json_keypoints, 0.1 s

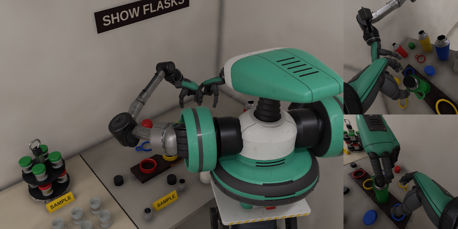R 530 67 230, -33 27 -90, 65 76 0, 79, tips 15 0 124, 24 94 125, 6 94 125, -10 40 66, -21 39 59. L 480 145 263, 0 0 -100, -20 98 0, 63, tips 15 -8 124, 23 -86 126, 6 -86 125, -10 -40 66, -21 -39 60. Base. Camera -726 345 1116, 80 -7 -60, -12 -99 -3
{"right": {"points": [568.8, 33.9, 338.6, 497.5, 29.0, 230.2, 561.7, 104.7, 229.9], "thumb": [14.8, -0.4, 124.3], "index": [23.6, 94.0, 125.4], "middle": [6.3, 93.7, 125.2], "ring": [-9.9, 39.9, 65.8], "little": [-21.2, 39.3, 59.2]}, "left": {"points": [479.9, 144.5, 382.8, 471.8, 185.6, 262.8, 488.9, 103.9, 262.7], "thumb": [15.3, -7.6, 124.3], "index": [23.4, -85.8, 125.6], "middle": [5.9, -86.2, 125.4], "ring": [-9.8, -40.1, 66.0], "little": [-21.4, -39.1, 59.6]}, "base": [0.0, 0.0, 0.000]}

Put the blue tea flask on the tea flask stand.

{"right": {"points": [558.6, 24.3, 360.4, 501.6, 7.7, 245.0, 565.6, 83.3, 245.0], "thumb": [14.8, -0.3, 124.2], "index": [23.6, 94.2, 125.4], "middle": [6.2, 94.7, 125.1], "ring": [-9.9, 39.8, 65.8], "little": [-20.9, 39.4, 58.9]}, "left": {"points": [479.9, 144.5, 382.6, 471.8, 185.8, 262.7, 488.9, 103.7, 262.5], "thumb": [15.3, -7.5, 124.3], "index": [23.4, -86.0, 125.6], "middle": [5.8, -86.3, 125.5], "ring": [-9.8, -40.0, 65.5], "little": [-21.2, -39.1, 59.7]}, "base": [0.1, 0.1, 0.000]}
